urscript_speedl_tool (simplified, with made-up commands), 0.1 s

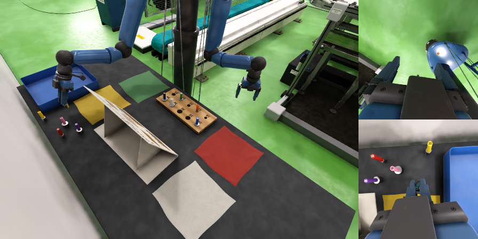R -580 692 722, -28 89 -36, -79 0 61, 13. L 426 754 863, 0 100 0, -98 0 20, 94. Base. Camera 786, 2 75 66, 100 -3 0

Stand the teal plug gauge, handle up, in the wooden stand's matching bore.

right: speedl(in_tool([-0.140, -0.071, -0.108, -0.01, -0.04, -0.14]), a=5)
right: rq_move(254)
left: speedl(in_tool([0.000, 0.000, 0.000, 0.00, 0.00, 0.00]), a=5)
left: rq_move(0)
set_base([0.000, 0.000, 0.00])
